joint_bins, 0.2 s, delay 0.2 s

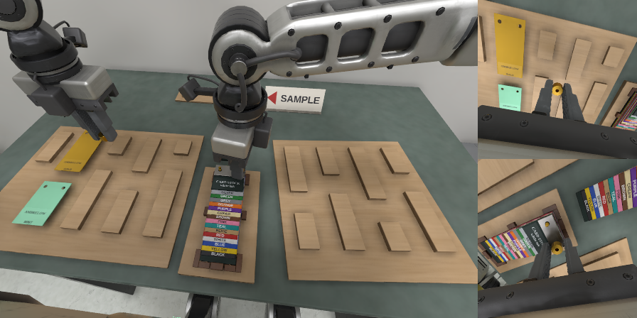R joints 101 10 -98 106 -81 82 -166, 340 31 69, 0 0 -100, 98 -17 0, 23. L joints 86 70 -75 121 95 -100 50, 362 288 103, 0 0 -100, -1 -100 0, 17. Torso joints 358. Base. Head 6 52. Camera 115 8 375, 62 7 -78, 11 -99 0

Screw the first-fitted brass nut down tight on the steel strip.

128 128 128 128 128 128 128 30 128 128 128 128 128 128 128 28 128 128 128 128 128 128
